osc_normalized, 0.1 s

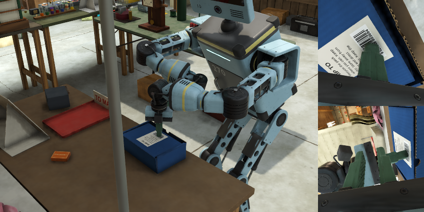R 459 16 173, 98 15 -13, -13 -2 -99, 20. L 547 104 89, 1 -1 -100, -81 58 -2, 0. Base. Camera 1214 1267 956, -44 -76 -48, -86 51 -2

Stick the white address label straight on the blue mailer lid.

[0.000, 0.000, 0.000, 0.000, 0.000, 0.000, 0.63, 0.000, 0.000, 0.000, 0.000, 0.000, 0.000, 0.99, 0.000, 0.000, 0.000]
